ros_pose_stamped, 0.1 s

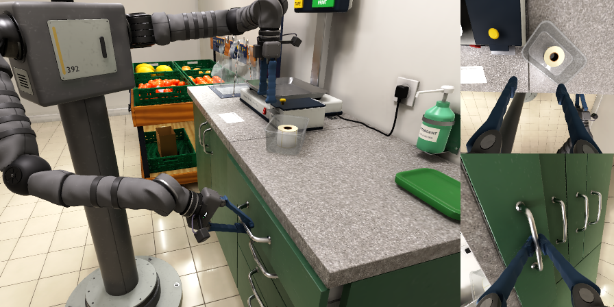R 656 75 27, 47 69 -55, -31 -45 -84, 0. L 520 355 307, 0 0 -100, 75 -66 0, 90. Camera 1037 -450 544, -58 70 -42, 77 64 -1
right_pose: {position: {x: 0.6564, y: 0.0752, z: 0.0267}, orientation: {x: -0.842, y: 0.258, z: -0.138, w: 0.454}}
right_gripper: {position: 0.0004}
left_pose: {position: {x: 0.5201, y: 0.3554, z: 0.3068}, orientation: {x: -0.912, y: -0.409, z: -0.001, w: 0.000}}
left_gripper: {position: 0.0896}

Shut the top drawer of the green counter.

right_pose: {position: {x: 0.6755, y: 0.0975, z: 0.0277}, orientation: {x: -0.840, y: 0.260, z: -0.141, w: 0.456}}
right_gripper: {position: 0.0003}
left_pose: {position: {x: 0.5203, y: 0.3555, z: 0.3066}, orientation: {x: -0.912, y: -0.409, z: -0.001, w: -0.001}}
